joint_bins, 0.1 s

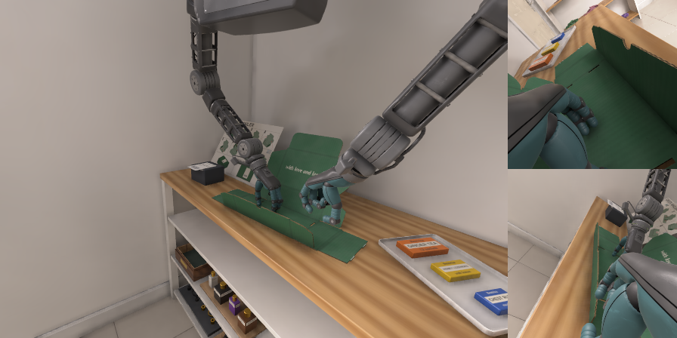R joints -60 64 -45 106 60 19 -66, -110 -259 915, -1 1 -100, 39 92 0, 22, tips 17 21 107, 17 72 108, 6 44 74, -10 41 66. L joints 21 27 -108 83 16 -15 -1, 86 6 797, 0 -1 -100, 13 99 -1, 53, tips 15 -12 124, 23 -82 126, 6 -78 125, -10 -41 63. Torso joints 721. Base. Camera -619 -440 1185, 78 56 -29, 59 -81 3

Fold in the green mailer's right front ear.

140 122 116 112 116 134 142 60 128 128 128 128 128 128 128 128 128 128 128 128 128 128 128 128 128 128 128 102 128 128 128 128 128 128 128 128 128 128 128 128 128 128 128 128
